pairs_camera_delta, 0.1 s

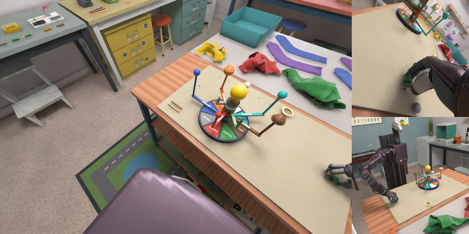R 533 209 442, 0 53 85, -53 -72 45, 16, tips 13 25 104, 20 53 106, 5 54 105, -8 34 53, -18 33 48. Base. Camera 510, 0 -53 -85

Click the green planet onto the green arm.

position x=-1 y=-3 z=-5 grip=-15 thumb thumb_x=+2 thumb_y=+16 thumb_z=-5 index index_x=-2 index_y=-10 index_z=-3 middle middle_x=+0 middle_y=-9 middle_z=-3 ring ring_x=+0 ring_y=+0 ring_z=-2 little little_x=+1 little_y=+1 little_z=-2
